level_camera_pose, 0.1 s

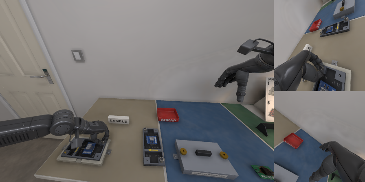R 369 189 334, 0 100 0, 10 0 100, 96, tips 15 -12 123, 21 106 124, 4 106 125, -13 107 122, -28 104 102. L -186 456 301, 0 100 0, -77 0 -64, 8, tips 15 -34 124, 24 -59 126, 5 -55 125, -10 -42 57, -22 -42 51. Base. Camera 499, -1 48 88, 100 1 0
R592547334500600500510500600096t500500500i500500500m500500500r500500500l500500500 L453614325500600500423500436008t500500500i500500500m500500500r500500500l500500500 B500500500

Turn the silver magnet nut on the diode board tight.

R592547333 L453614325500600500407500463000t501485495i498510496m501507497
